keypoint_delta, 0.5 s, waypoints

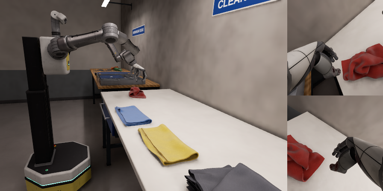R -26 240 1495, -2 100 0, 99 2 15, 31, tips 15 27 134, 25 75 135, 7 75 135, -11 76 132. L -77 238 1724, -2 100 0, -97 -2 -24, 33, tips 15 -26 134, 25 -75 135, 6 -75 135, -11 -76 131. Base. Camera 1227, 1 24 97, 100 -3 0

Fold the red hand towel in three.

R539585537501501506511499492t500499500i500500500m500500500 L568586520499500504510498498t500501500 B500500500
